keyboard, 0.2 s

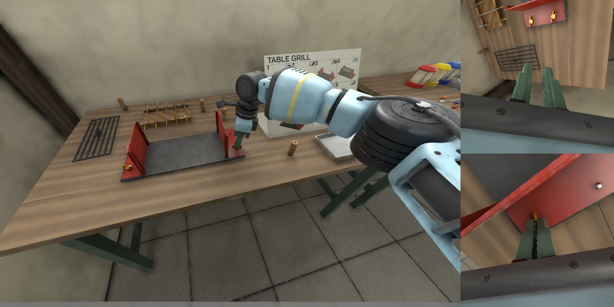R 27 384 412, -16 99 -4, 10 6 99, 3. L -389 109 222, -1 89 46, -18 46 -87, 16. Base. Head 0 47. Camera 425, 0 73 69, 100 0 0

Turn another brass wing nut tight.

R> z13 L> a1 f10 w11 k2 q5 l1
